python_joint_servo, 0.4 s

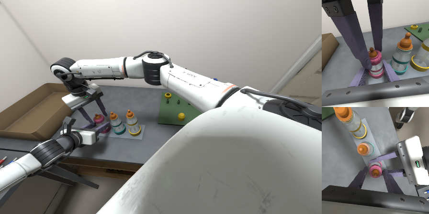R joints 88 13 -89 57 -92 88 39, 589 -94 103, 1 0 -100, -8 100 0, 59. L joints 77 20 -106 84 -140 18 -134, 589 -93 51, 49 -66 -57, -81 -59 0, 53. Torso joints 377. Base. Head -47 45. Camera 125 -59 528, 48 -51 -71, -73 -68 0
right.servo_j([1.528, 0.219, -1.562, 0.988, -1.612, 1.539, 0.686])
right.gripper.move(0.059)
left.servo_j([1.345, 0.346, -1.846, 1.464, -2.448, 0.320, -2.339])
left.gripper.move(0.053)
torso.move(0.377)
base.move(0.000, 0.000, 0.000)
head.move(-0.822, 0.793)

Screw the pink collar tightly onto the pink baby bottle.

right.servo_j([1.531, 0.213, -1.567, 0.976, -1.605, 1.539, -0.198])
left.servo_j([1.345, 0.346, -1.847, 1.464, -2.446, 0.319, -2.339])
left.gripper.move(0.047)
head.move(-0.820, 0.793)
